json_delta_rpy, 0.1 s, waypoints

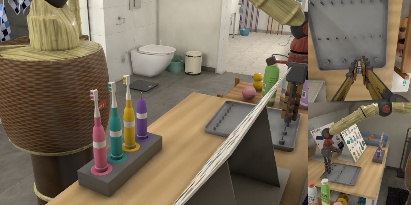R 798 172 843, -1 0 -100, 6 100 0, 11. Base. Camera 783 -811 1262, -39 84 -39, 91 42 0

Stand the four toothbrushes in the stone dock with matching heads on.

{"arm": {"position": {"x": 0.8, "y": 0.6, "z": 18.7}, "rotation": {"roll": -0.5, "pitch": -0.1, "yaw": 0.0}, "grip": 0.00}, "base": {"forward": 0.6, "left": 0.6, "turn_left": 0.0}}
